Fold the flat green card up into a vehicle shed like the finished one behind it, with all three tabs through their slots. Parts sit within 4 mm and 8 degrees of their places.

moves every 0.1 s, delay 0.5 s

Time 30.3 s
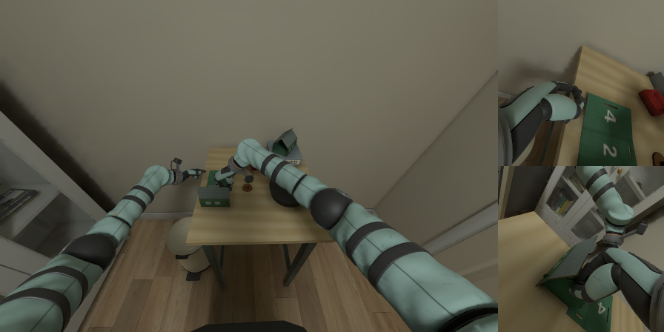C542 R478624355500600501400500502000t512527604i517537604m504537604e547578301 L452635381590542510530455416000t528435579i524407601m504467554e415595284

hold
L504502498
L508504498
R502503498 L510502499
L510499499i500501501
R502504499 L510496498i499501501
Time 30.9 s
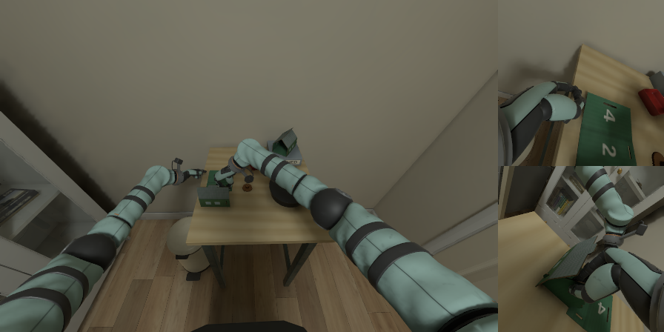C542 R478624355500600501400500502000t512527604i517537604m504537604e547578301 L453635381590542509530455416000t528435579i524407601m504467554e415595284

L509493496
L507486492
L504480487
L502481478500502500500
L500485470500503500500
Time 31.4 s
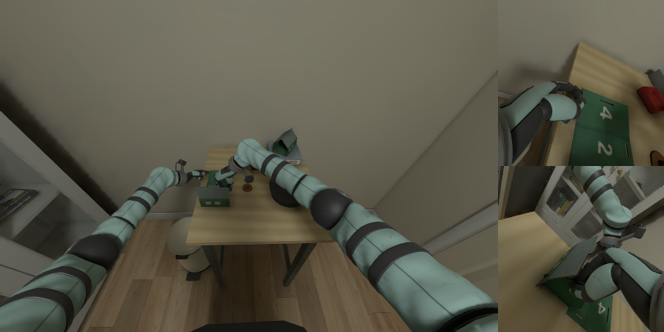C542 R478624355500600501400500502000t512527604i517537604m504537604e547578301 L457636381590542510530455416000t528435579i525407602m504467554e416596284

L500490466500504499500i500501500
L500496466500505499500
L499499470500505499500
L499499475500504500500
L500499482499503500500
